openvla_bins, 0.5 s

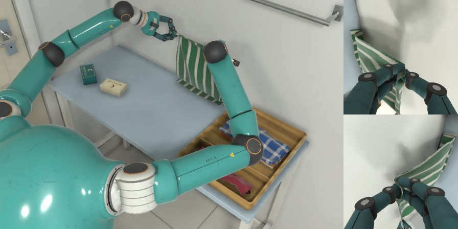R 166 -222 1265, 15 -17 97, -40 89 21, 0, tips 0 -6 146, 12 4 146, -12 3 147. L 3 -321 1365, 73 15 67, 39 -89 -22, 0, tips 0 6 146, 12 -2 146, -12 -3 147. Base. Camera 966, 1 -73 -68

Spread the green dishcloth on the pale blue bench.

97 177 127 101 120 144 0 128 128 128 128 128 128 128 128 128 98 178 127 104 113 143 0 128 128 128 128 128 128 128 128 128 128 128 128
